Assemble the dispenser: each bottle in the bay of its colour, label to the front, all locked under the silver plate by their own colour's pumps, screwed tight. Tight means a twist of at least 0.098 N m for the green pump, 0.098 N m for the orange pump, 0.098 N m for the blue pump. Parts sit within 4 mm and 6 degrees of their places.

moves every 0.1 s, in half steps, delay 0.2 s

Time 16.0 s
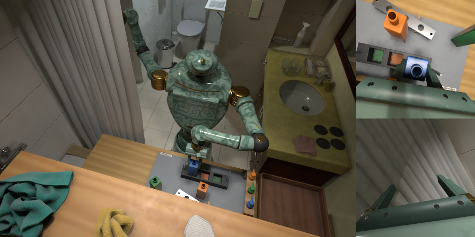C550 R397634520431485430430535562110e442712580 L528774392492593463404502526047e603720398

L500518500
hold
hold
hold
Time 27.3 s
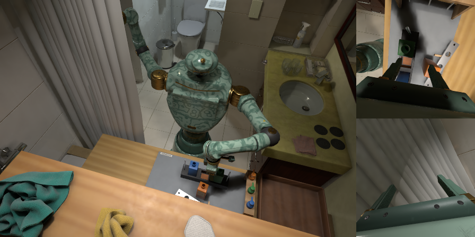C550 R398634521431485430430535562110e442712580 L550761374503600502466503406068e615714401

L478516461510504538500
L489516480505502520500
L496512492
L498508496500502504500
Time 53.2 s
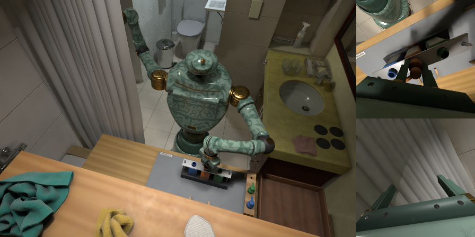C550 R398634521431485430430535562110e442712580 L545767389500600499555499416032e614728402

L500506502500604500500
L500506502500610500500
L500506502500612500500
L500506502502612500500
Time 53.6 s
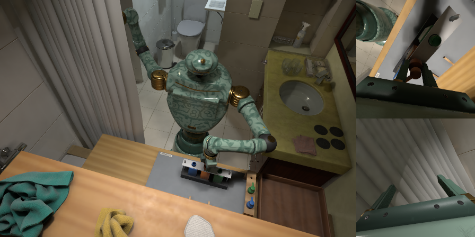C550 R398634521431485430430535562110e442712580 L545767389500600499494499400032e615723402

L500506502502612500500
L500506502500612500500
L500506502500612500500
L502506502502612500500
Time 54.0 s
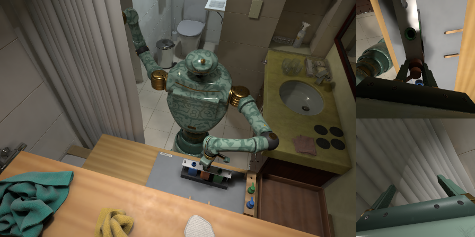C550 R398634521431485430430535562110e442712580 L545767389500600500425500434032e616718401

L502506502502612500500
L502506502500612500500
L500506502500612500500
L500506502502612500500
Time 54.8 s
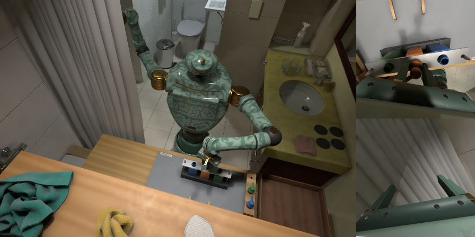C550 R397634521431485430430535562110e442712580 L545767389500600500442500582032e616709402

L502504502502612500500
L502506502502612498500
L502506502500612500500
L502504502502612500500
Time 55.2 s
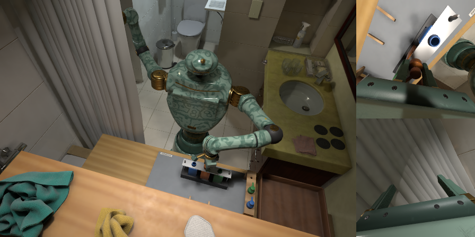C550 R397634521431485430430535562110e442712580 L545767389500600500518500598032e615705402

L502504500502612500500
L502504500500612500500
L502504502500612500500
L502504500500612500500
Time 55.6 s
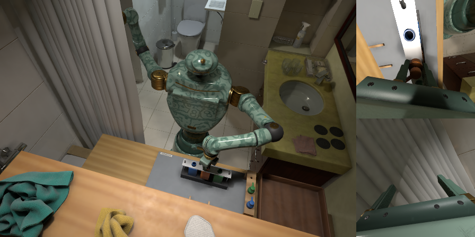C550 R397634521431485430430535562110e442712580 L545767389500600500576500565032e615702403

L502504500500612498500
L500504500500610498500
L500504500500602500500
L502504500500592500500
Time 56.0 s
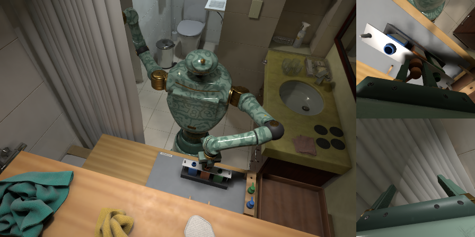C550 R397634521431485430430535562110e442712580 L545767389500600499600500491032e614699403

L502504500500574500500
L502504500500554500537
L500504500500530500500
hold
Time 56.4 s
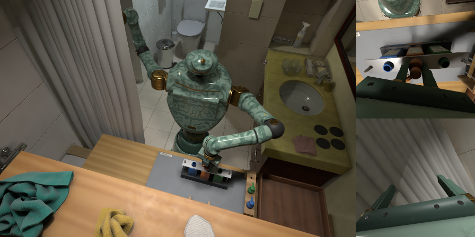C550 R397634521431485430430535562110e442712580 L545768389500600499576500435035e614697403

hold
hold
hold
hold
L502496500500482498500
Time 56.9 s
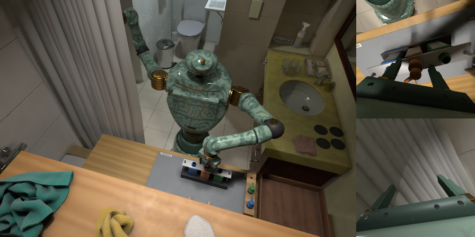C550 R398634521431485430430535562110e442712580 L545768389500600499572500431069e614697403

L502492502500460498500
L500490502500432500500
L500494502500410500500
L500496500500396500500
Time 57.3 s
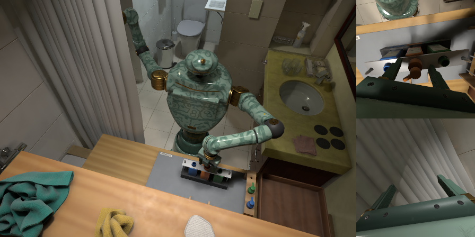C550 R397634520431485430430535562110e442712580 L545767389501600499588499452069e614697403

L500498500500390500500
L500500500500390502500
L500500500500390500500
L500500500500390500500
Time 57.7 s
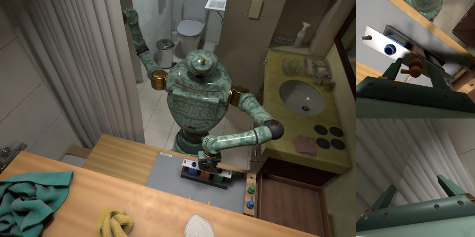C550 R397634520431485430430535562110e442712580 L545766389500600500596500527069e615700403

L500500500500388500500
L500500502500390500500
L500498500500390500500
L500500500500390500500
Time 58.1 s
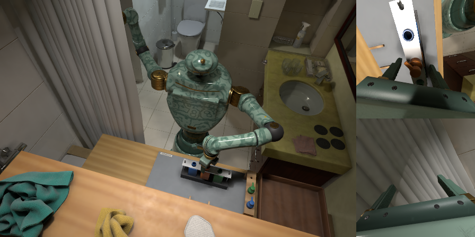C550 R397634520431485430430535562110e442712580 L545767389500600500549500587069e615703402

L500500500498388500500
L500500500500390500500
L500498500500390500500
L502500500500390500500
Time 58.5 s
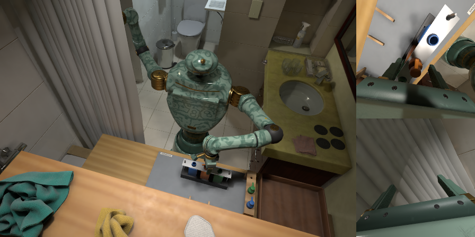C550 R398634520431485430430535562110e442712580 L545766389500600500472500596069e616706402

L500500500498390500500
L500500500500390500500
L500500502500390500500
L500500500500388500500
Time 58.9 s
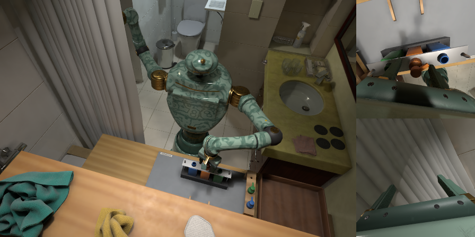C550 R398634520431485430430535562110e442712580 L545766389500600500412500548069e616710402

L500498500500390500500
L500500502500390500500
L500500502500390498500
L500500500500390498500
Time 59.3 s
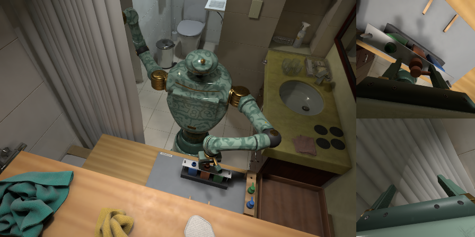C550 R398634520431485430430535562110e442712580 L545766389500600499404500470069e616715402

L500500500500390500500
L500500500500396500500
L502498500500408500500
L500498500500428500500
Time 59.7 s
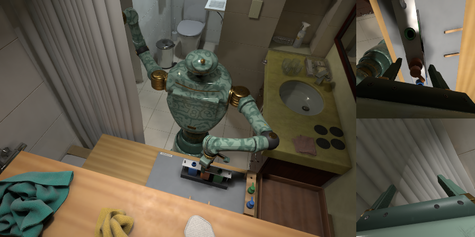C550 R398634520431485430430535562110e442712580 L545767389500600499453500412069e616719401

L500500500500448500460
L500500502500474500460
L500500500500492500470
hold
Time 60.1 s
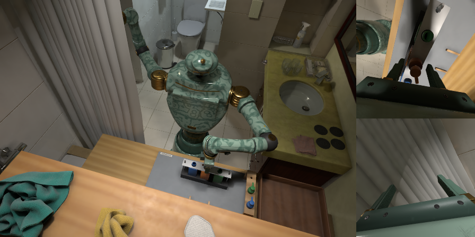C550 R397634520431485430430535562110e442712580 L545767389501600500490500400033e615722401

L500498500500504500500
L500498502500518500500
L500500502500540500500
L500500500500568500500
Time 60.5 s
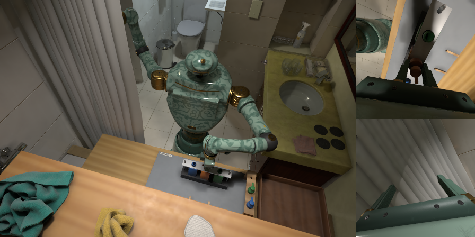C550 R398634520431485430430535562110e442712580 L545767389501600500486500401032e615721401

L500500500500590500500
L502500500500604500500
L502500500500608500500
L500500500500610500500
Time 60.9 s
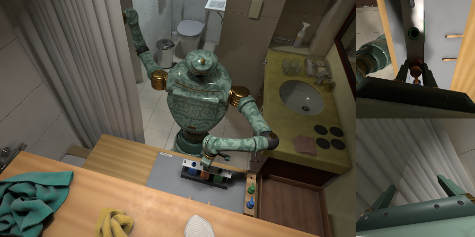C550 R398634520431485430430535562110e442712580 L545767389500600499433500426032e616717401

L500500502500610500500
L500500502500610500500
L500500502500610500500
L500500500500610500500
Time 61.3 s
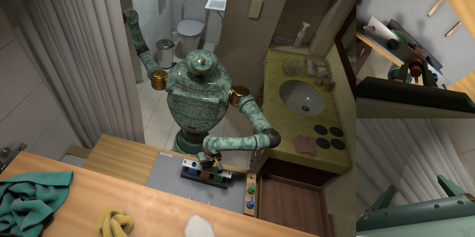C550 R398634520431485430430535562110e442712580 L545767389500600499400500496032e616713402

L500500500500610500500
L500500502500610500500
L500500502500612500500
L500500500500612500500
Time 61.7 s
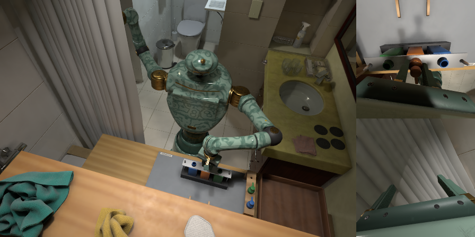C550 R398634520431485430430535562110e442712580 L545767389500600499427500568032e616709402

L500500500500610500500
L500500502500610500500
L500500502500610500500
L500500500502610500500
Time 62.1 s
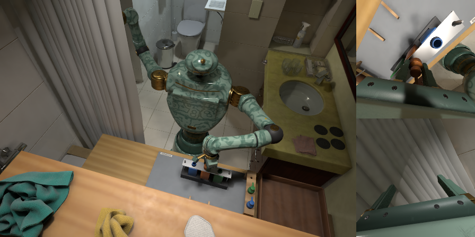C550 R398634520431485430430535562110e442712580 L545767389500600499497501600032e616705402

L500500500502610500500
L500500502500610500500
L500500502500610500500
L502500502502610500500
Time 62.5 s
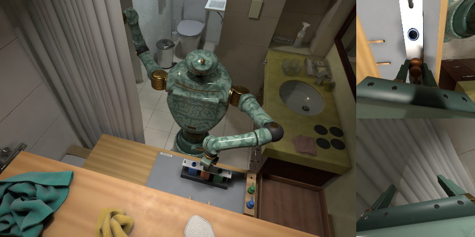C550 R398634520431485430430535562110e442712580 L545767389500600500569500572032e615702403

L500500500502610500500
L500500502502610500500
L500500502500610500500
L502500502500604500500
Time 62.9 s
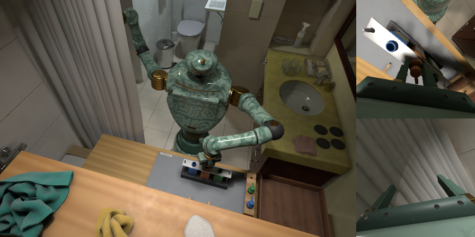C550 R398634520431485430430535562110e442712580 L545767389500600500600500492032e614699403

L502500500502594500500
L500500500502572500500
L500500502500552500537
L500500502500528500500
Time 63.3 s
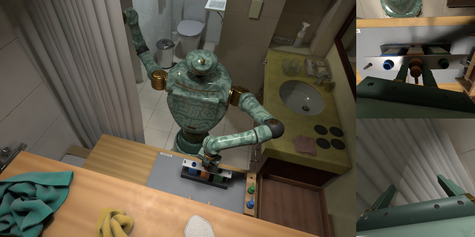C550 R397634520431485430430535562110e442712580 L545767389500600500580500440032e614697403

hold
hold
hold
hold
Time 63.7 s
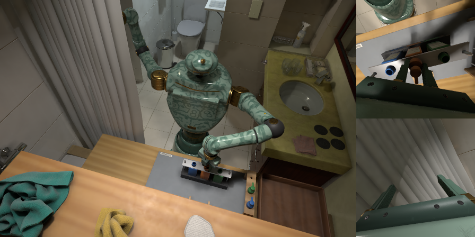C550 R398634520431485430430535562110e442712580 L545767389501600500572499431047e614696404

hold
hold
L502500500500482500500
L502500500500460500500
L500500500500432500500
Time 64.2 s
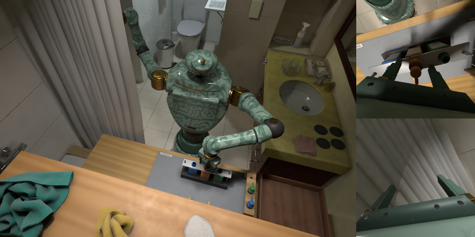C550 R398634520431485430430535562110e442712580 L545767389500600500573500432069e614697404

L500500500500410500500
L500500500500398500500
L500500500500394500500
L500498500500392500500
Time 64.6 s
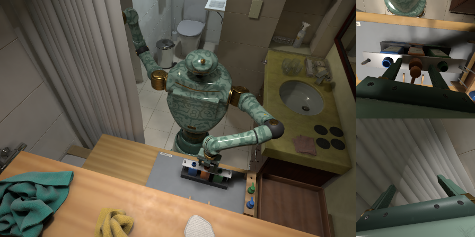C550 R397634520431485430430535562110e442712580 L545767389500600500597500478069e614699403

L500500500500392500500
L500500500500392500500
L500500500500392500500
L500498500500392500500
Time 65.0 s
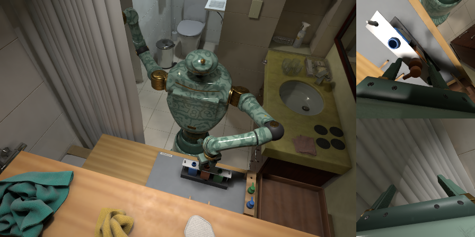C550 R398634520431485430430535562110e442712580 L545767389500600500585500552069e615702403

L500498500500390498500
L500500500500392498500
L500500500500392500500
L500500500498392500500
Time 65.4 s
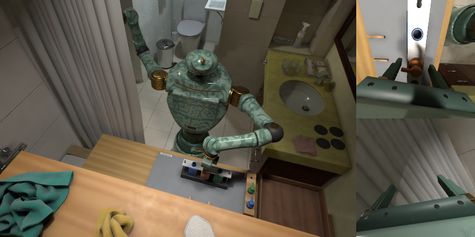C550 R398634520431485430430535562110e442712580 L545767389500600501524499597069e615705402

L502500502500392500500
L500500502500392500500
L500498500500392500500
L500500500500392498500
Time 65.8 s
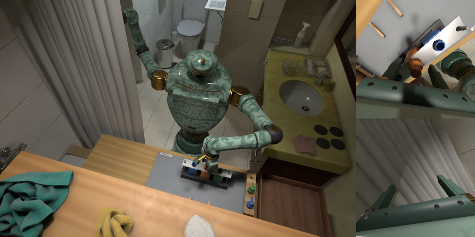C550 R398634520431485430430535562110e442712580 L545767389500600500449500586069e616708402

L500500500500392498500
L500500502500396500500
L500498502500406500500
L500500500500428500500
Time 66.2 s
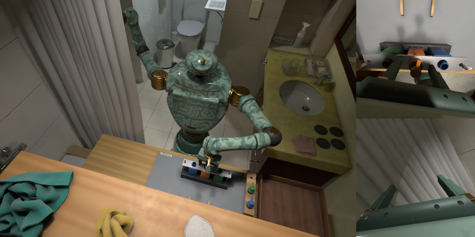C550 R398634520431485430430535562110e442712580 L545767389500600500403500526069e616712402

L500500500500452500500
L500500500500476500500
hold
hold
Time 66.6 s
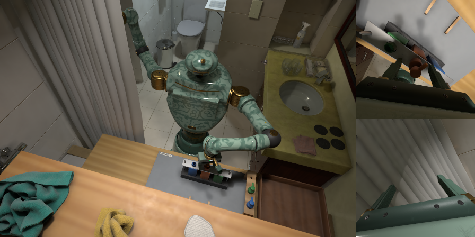C550 R397634520431485430430535562110e442712580 L545767389500600500402500479069e616714402

L500500500500500500460
L500500500500500500460
L500500500500500500470
hold
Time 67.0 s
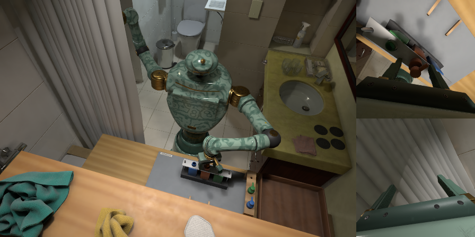C550 R398634520431485430430535562110e442712580 L545767389500600500402500479033e616714402

L500498502
hold
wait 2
L500500500500516500508
L500502500500536500500
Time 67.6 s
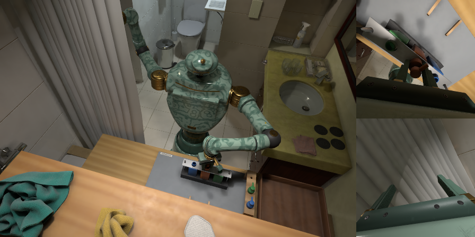C550 R398634520431485430430535562110e442712580 L545767389500600500402500479032e616714402

L500504500500562500500
L502506500500584500500
L502508500500596500500
L502510500500602500500
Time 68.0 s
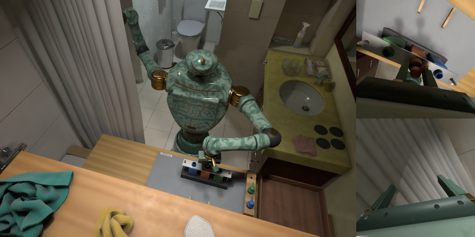C550 R398634521431485430430535562110e442712580 L545767389500600500402500519033e616712402

L502510500500602500500
L502510500500602500500
L502510500500602500500
L502510500500604500500
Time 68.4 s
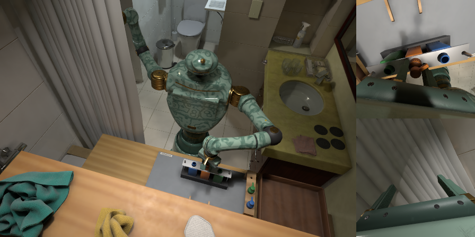C550 R397634521431485430430535562110e442712580 L545768389500600500446500584033e616708402

L502510500500604500500
L502510500500602500500
L502510502500598500500
L500510502500590500508
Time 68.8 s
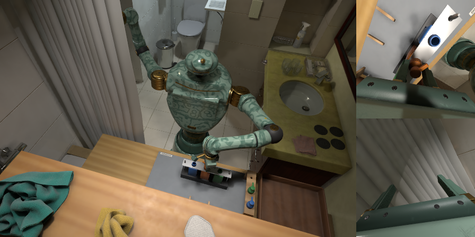C550 R397634521431485430430535562110e442712580 L545768389500600500506500600033e616705402

L502508502500570500500
L502508502502550500500
L502506500502526500500
hold
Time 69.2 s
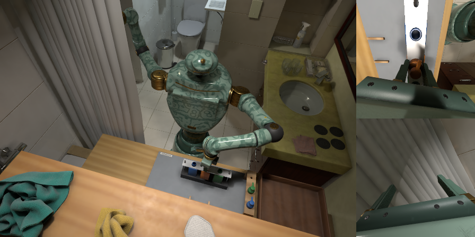C550 R397634521431485430430535562110e442712580 L545768389500600500553501585033e616703402

hold
L500502502500502500504
L500500502500502500515
hold
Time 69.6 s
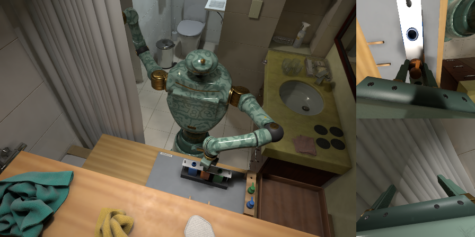C550 R398634521431485430430535562110e442712580 L545768389500600500556500583033e615703402

hold
hold
L500498500
L502486500
L502470500
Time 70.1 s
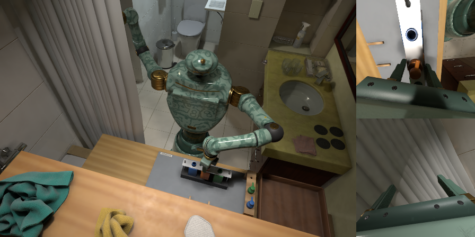C550 R398634520431485430430535562110e442712580 L545768389500600500556500583048e615703402

L500452500
L502440498500498500500
L518448491500480498500
L535462482500458498500
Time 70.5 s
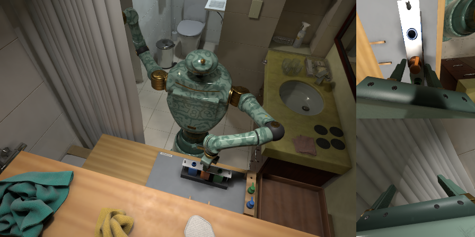C550 R398634520431485430430535562110e442712580 L545761389500600500556500583048e616698404

L555476471500436500500
L566484465500420500500
L574490462500412500500
L574494462500412500504
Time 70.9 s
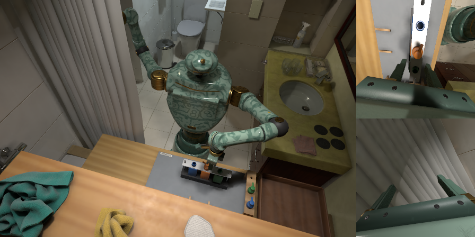C550 R397634520431485430430535562110e442712580 L554754385500600500525500597048e624697407

L574496460500412498500
L572498461500412498500
L572500461500412498500
L572502463500412500500
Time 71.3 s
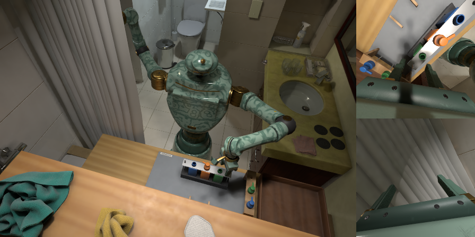C550 R398634521431485430430535562110e442712580 L569753377500600500462500593052e633700412

L572502463500412500500
L570504463500414498500
L568508463500416498500
L566512465500420498500
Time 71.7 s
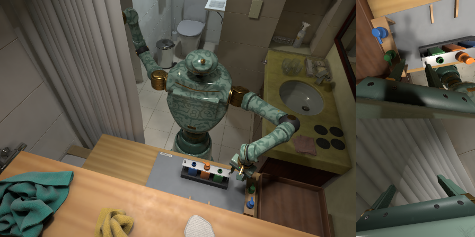C550 R398634520431485430430535562110e442712580 L584753369499600501414499552052e640703416

L561520469498428500500
L549524474498440500500
L531524485500462500500
L516518491500482498500
